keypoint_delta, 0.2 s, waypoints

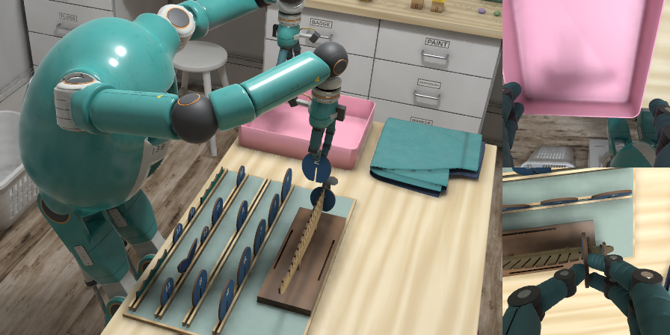R 181 852 1305, 0 100 7, 39 -6 92, 0, tips 0 -7 145, 12 8 146, -12 8 147. L 128 873 1728, 1 100 0, -34 0 -94, 126, tips 0 75 145, 12 -74 147, -12 -74 147. Base. Camera 1062, 2 57 82, 100 -4 0

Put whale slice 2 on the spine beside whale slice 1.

R515506488503500500501500500t500521487i500482491m500483491 L500500500499500501498500501 B500500500
